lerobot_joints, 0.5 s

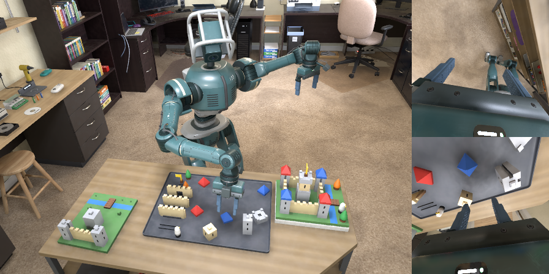R joints 83 38 -77 64 -114 92 -105, 619 -337 122, 17 -21 -96, 77 63 0, 50. L joints 121 71 -88 110 -69 115 -135, 358 342 315, 0 1 -100, 0 -100 -1, 110. Torso joints 411. Base. Camera 1262 -794 1006, -71 42 -57, 54 84 -5
{"right_j1.pos": 82.8, "right_j2.pos": 37.8, "right_j3.pos": -77.1, "right_j4.pos": 64.3, "right_j5.pos": -114.1, "right_j6.pos": 91.5, "right_j7.pos": -104.7, "right_grip.pos": 46, "left_j1.pos": 121.1, "left_j2.pos": 70.9, "left_j3.pos": -88.1, "left_j4.pos": 110.2, "left_j5.pos": -68.5, "left_j6.pos": 115.2, "left_j7.pos": -135.4, "left_grip.pos": 100, "t1.pos": 411.1, "forward.pos": 0.0, "left.pos": 0.0, "turn_left.pos": 0.0}

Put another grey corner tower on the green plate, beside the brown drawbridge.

{"right_j1.pos": 84.3, "right_j2.pos": 25.9, "right_j3.pos": -78.8, "right_j4.pos": 52.2, "right_j5.pos": -115.8, "right_j6.pos": 85.8, "right_j7.pos": -115.4, "right_grip.pos": 46, "left_j1.pos": 121.0, "left_j2.pos": 70.9, "left_j3.pos": -88.1, "left_j4.pos": 110.2, "left_j5.pos": -68.5, "left_j6.pos": 115.2, "left_j7.pos": -135.4, "left_grip.pos": 100, "t1.pos": 411.1, "forward.pos": -0.2, "left.pos": 0.1, "turn_left.pos": 0.0}
